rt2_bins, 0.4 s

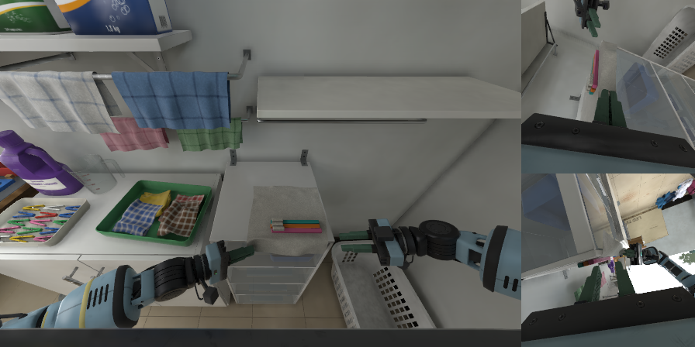R 384 -243 911, 15 91 -39, -98 19 6, 25. L 371 33 882, 42 -88 -23, -22 15 -96, 2. Base. Head 0 43. Camera 151 0 1398, 73 0 -68, 0 -100 0

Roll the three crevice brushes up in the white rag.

0 123 124 116 151 130 121 197 128 128 128 128 128 128 255 128 128 128 128 128
